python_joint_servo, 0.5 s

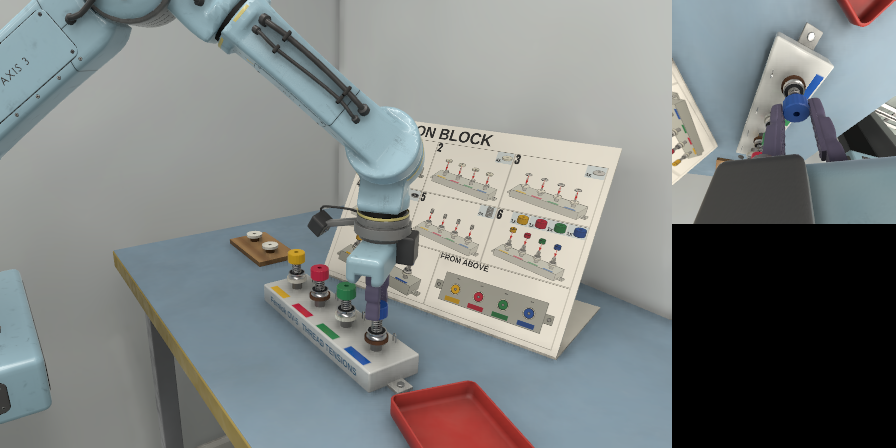R joints 28 45 -5 87 -11 58 3, 556 -298 95, -1 0 -100, -80 -61 0, 25. Torso joints 518. Camera 161 -804 427, 51 79 -34, 84 -54 0
arm.servo_j([0.491, 0.780, -0.080, 1.513, -0.195, 1.005, 0.056])
arm.gripper.move(0.025)
torso.move(0.518)

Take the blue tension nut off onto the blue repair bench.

arm.servo_j([0.683, 0.763, 0.214, 1.571, -0.456, 0.976, -0.896])
arm.gripper.move(0.000)
